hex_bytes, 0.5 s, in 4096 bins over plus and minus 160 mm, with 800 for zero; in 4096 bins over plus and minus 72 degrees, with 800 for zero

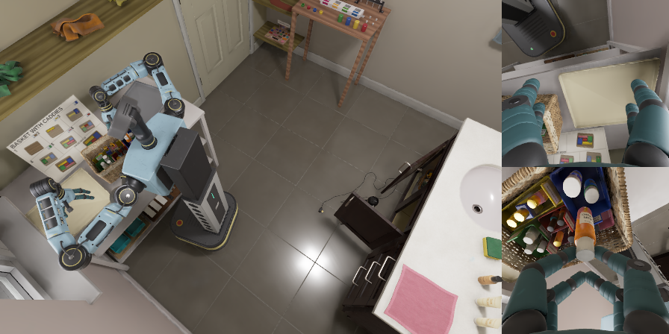R -737 1205 827, 12 94 -32, 94 -1 33, 16, tips 18 -16 130, 19 16 130, -19 6 127, -19 -6 127. L -845 1188 412, -3 100 4, -76 0 -66, 112, tips 19 66 131, 19 -66 131, -19 -66 131, -19 66 131. Base. Camera 2210, -3 90 44, 100 3 0

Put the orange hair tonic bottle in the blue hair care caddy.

8A880291A80A7FC7FBFD8800800800800800800800800800800800800800800800800800800000800800800800800800800800800800800800800800800
